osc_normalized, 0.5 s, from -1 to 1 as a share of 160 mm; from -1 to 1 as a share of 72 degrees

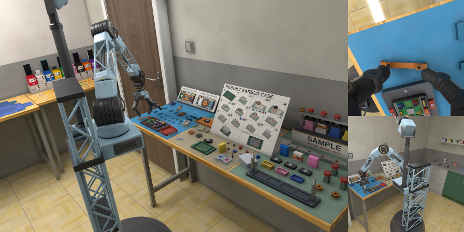R 393 566 47, 0 0 -100, 99 -10 0, 51, tips 0 -38 176, 30 124 158, 0 36 178, -30 125 157. Camera -138 -1312 851, 34 85 -41, 90 -42 -12

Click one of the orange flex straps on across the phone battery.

[-0.007, 0.001, -0.072, 0.000, 0.000, 0.000, 0.34, 0.000, 0.000, 0.000, 0.000, 0.000, 0.000, 0.000, 0.000, 0.000, 0.000, 0.000, 0.000]
